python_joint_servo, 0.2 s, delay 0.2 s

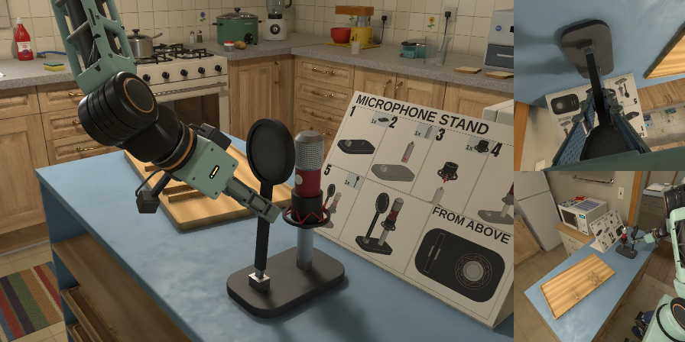R joints 38 43 -36 108 93 63 -132, 428 -437 160, 74 -1 -67, 1 100 -1, 17. Torso joints 430. Base. Camera 9 -957 490, 57 73 -37, 79 -62 0
arm.servo_j([0.669, 0.746, -0.629, 1.882, 1.628, 1.096, -2.312])
arm.gripper.move(0.017)
torso.move(0.430)
base.move(0.000, 0.000, 0.000)

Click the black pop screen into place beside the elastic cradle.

arm.servo_j([0.713, 0.758, -0.609, 1.907, 1.672, 1.143, -2.383])
arm.gripper.move(0.000)
